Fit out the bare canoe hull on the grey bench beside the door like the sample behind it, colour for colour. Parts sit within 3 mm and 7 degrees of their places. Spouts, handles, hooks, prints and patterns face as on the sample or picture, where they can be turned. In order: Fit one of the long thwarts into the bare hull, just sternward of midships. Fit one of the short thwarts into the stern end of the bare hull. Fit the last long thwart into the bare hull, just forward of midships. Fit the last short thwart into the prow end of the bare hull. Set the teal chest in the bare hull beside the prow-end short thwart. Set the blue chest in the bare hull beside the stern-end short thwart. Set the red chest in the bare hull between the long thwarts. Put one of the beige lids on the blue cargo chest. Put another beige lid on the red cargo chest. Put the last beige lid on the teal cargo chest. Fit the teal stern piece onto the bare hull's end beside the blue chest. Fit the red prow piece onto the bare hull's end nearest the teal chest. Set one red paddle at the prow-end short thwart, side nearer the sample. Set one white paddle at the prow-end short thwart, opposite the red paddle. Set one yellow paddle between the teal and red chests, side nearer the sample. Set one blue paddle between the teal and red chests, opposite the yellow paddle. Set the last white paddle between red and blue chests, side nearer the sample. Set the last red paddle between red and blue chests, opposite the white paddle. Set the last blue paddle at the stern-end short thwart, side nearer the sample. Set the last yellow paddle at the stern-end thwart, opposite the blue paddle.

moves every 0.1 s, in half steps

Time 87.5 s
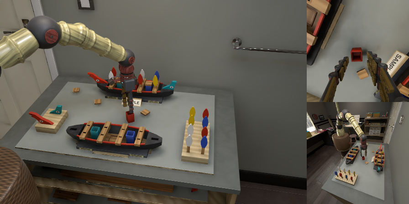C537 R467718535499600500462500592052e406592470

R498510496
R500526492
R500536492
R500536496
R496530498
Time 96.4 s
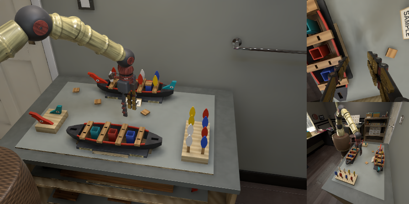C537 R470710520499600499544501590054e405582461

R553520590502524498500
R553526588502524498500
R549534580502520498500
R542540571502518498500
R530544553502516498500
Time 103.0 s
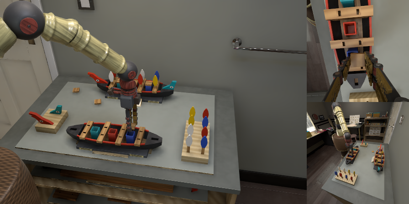C537 R473709487499600500521500598038e406572443

R491510478
R496504490500498500500
R498498496
hold
hold
hold
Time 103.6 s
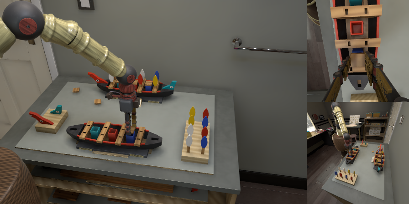C537 R472711484499600500519500598038e406572442

hold
R498498500
hold
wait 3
R498498496
R498502496
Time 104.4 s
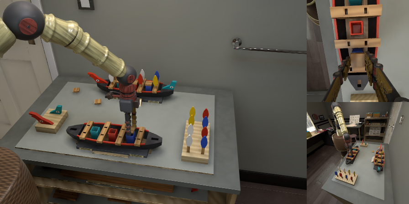C537 R472711485499600500519500598038e406572443

R498506496
R498508498
R498508498
R498506498
R498506498
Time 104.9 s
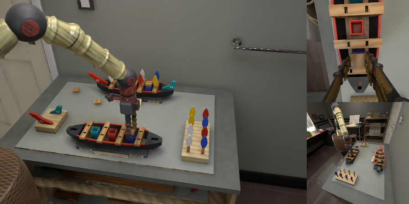C537 R472714484499600500519500598038e407573443

R498506498
R498504498
R498496498
hold
hold
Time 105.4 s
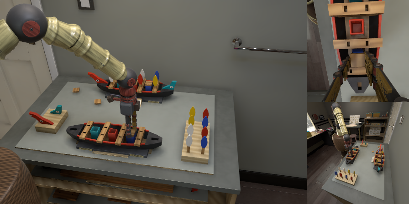C537 R473715484500600500519500598038e407574443

R496496498
hold
hold
R498496498500500500516
hold
hold
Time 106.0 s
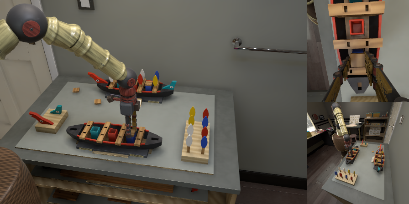C537 R473715484499600500519500598038e407574443

hold
hold
hold
hold
hold
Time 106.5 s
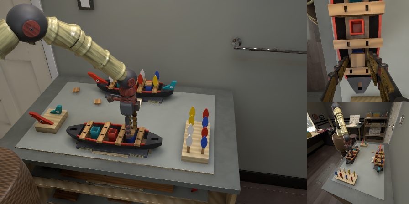C537 R473715484499600500519500598054e407574443

R496492500
R494478504500498500500
R488462512
R473460541500496498500
R454466570500492500500
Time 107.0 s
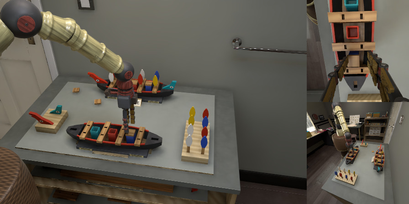C537 R470709488500600500517500599054e404571444

R443478588500490500500
R445486592500490500500
R443494590500490500500
R443496588502490500500
R443500588502490502500
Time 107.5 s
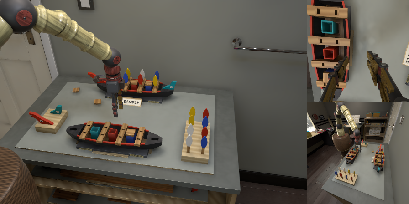C537 R455706513500600499508501600054e396571456

R445500588502490502500
R443504590502490500500
R443506590502490500500
R441508588502490500500
R443510588502492500500
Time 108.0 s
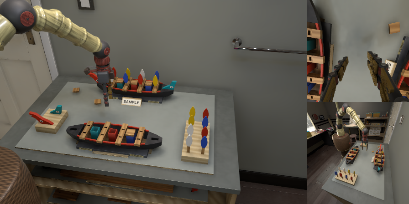C537 R440708537500600499498501600054e390577469

R443514588502492500500
R445518588502490500500
R445524586502490500500
R447528584502490500500
R451532576502490500500
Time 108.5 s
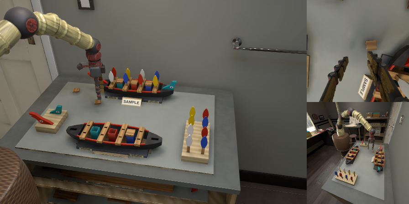C537 R425715561500600499490501599054e384588483

R458536565502492500500
R468540547502494500500
R477538531502496500500
R488532512502496500500
R496522504
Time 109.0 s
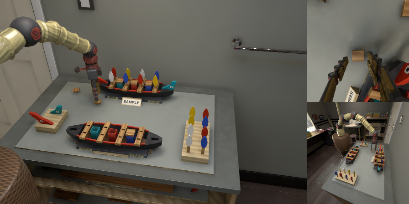C537 R417726574500600499484501599054e381600492

R500510498
hold
hold
hold
R494508496
R492518496500498500500
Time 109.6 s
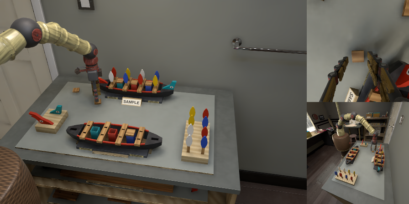C537 R417728574500600500484500599054e381601492

R494526496
R498524500
R498522498
R498514498
hold
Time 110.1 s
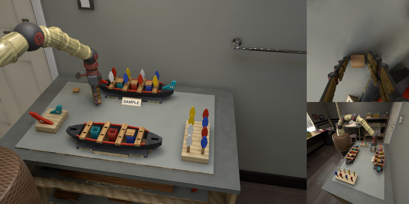C537 R417735574500600499483500599054e381605494

R498498496
hold
hold
R500496500500500500476
hold
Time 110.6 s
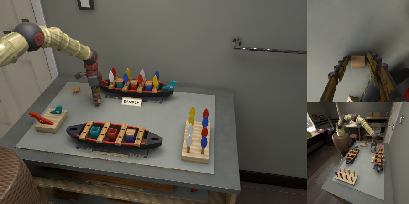C537 R417735573500600500483500599054e381606494

R498496498
hold
hold
hold
hold
